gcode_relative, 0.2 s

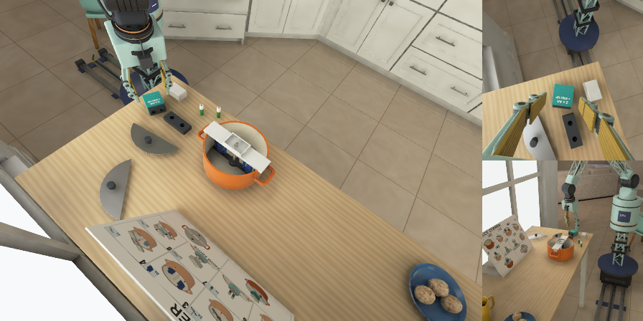R 642 -410 953, -16 7 -98, 40 91 0, 88. Base. Camera 1190 -725 1539, -23 45 -86, 78 61 12

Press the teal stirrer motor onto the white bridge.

G91 G1 X0.1 Y-0.2 Z-0.3 A0.1 B0.0 C0.1 S87.6
